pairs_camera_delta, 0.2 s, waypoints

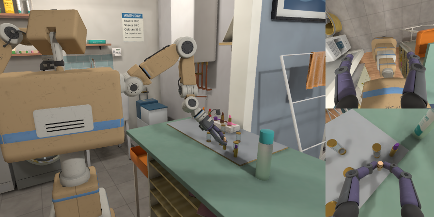R 287 154 1053, 68 73 -5, -34 26 -90, 10, tips 0 -13 145, 0 13 146. L -604 -114 1245, 2 96 27, 93 -12 34, 126, tips 0 75 146, 0 -74 147. Base. Camera 501, -2 -96 -27

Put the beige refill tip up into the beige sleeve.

R: position x=-2 y=-34 z=+9 rotation rx=-0.1 ry=-1.5 rz=-0.4 grip=-10 thumb thumb_x=+0 thumb_y=+19 thumb_z=-9 index index_x=+0 index_y=-30 index_z=-16 | L: position x=+0 y=+0 z=+0 rotation rx=+0.0 ry=+0.0 rz=-0.1 | base forward=+0 left=+0 turn_left=+0.0
